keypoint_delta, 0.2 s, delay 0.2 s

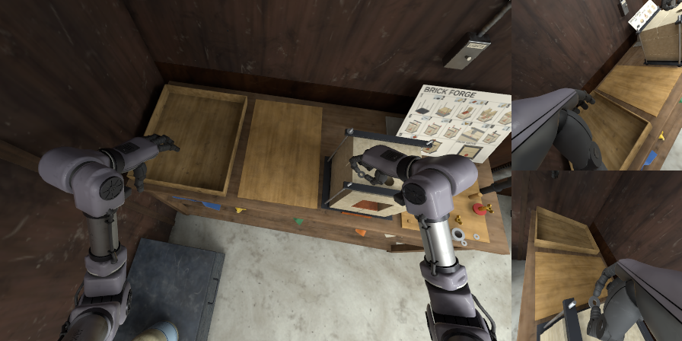R 312 614 232, 0 100 1, -57 -1 82, 7, tips 15 30 109, 22 60 110, 5 45 64, -12 42 57, -28 39 52. L -271 573 234, 0 100 0, -50 0 -87, 96, tips 15 25 117, 27 -118 116, 5 -119 117, -17 -119 114, -42 -113 95. Base. Head 0 68. Camera 934, 0 93 37, 100 0 0

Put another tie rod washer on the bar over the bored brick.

R492522496495499506503500494t502505499i499495498m500500500r500500500l500500500 L500500500t500500500i500499499m500499501r500500500l500498499 B500500500
